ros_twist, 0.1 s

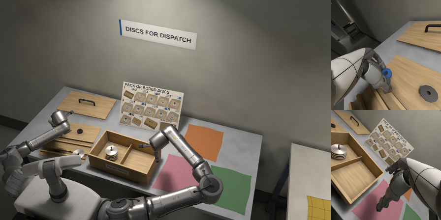R 575 -210 233, 0 0 -100, 95 30 0, 104, tips 9 -10 133, 25 112 135, 6 113 135, -11 113 131. L 678 498 66, 17 -5 -98, -31 -95 -1, 19, tips 16 -26 122, 18 -74 123, 7 -48 69, -11 -45 62. Base. Camera -433 -581 1539, 70 23 -68, 33 -95 2

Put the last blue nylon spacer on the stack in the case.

right_twist: {linear: {x: 0.000, y: 0.000, z: 0.000}, angular: {x: 0.00, y: 0.00, z: 0.00}}
right_gripper: {position: 0.104}
right_thumb: {thumb_x: 0.000, thumb_y: 0.000, thumb_z: 0.000}
right_index: {index_x: 0.000, index_y: 0.000, index_z: 0.000}
right_middle: {middle_x: 0.000, middle_y: 0.000, middle_z: 0.000}
right_ring: {ring_x: 0.000, ring_y: 0.000, ring_z: 0.000}
left_twist: {linear: {x: -0.011, y: -0.088, z: 0.033}, angular: {x: 0.03, y: -0.02, z: -0.58}}
left_gripper: {position: 0.004}
left_thumb: {thumb_x: 0.000, thumb_y: 0.000, thumb_z: 0.000}
left_index: {index_x: 0.000, index_y: 0.000, index_z: 0.000}
left_middle: {middle_x: 0.000, middle_y: 0.000, middle_z: 0.000}
left_ring: {ring_x: 0.000, ring_y: 0.000, ring_z: 0.000}
cmd_vel: {linear: {x: 0.000, y: 0.000}, angular: {z: 0.00}}
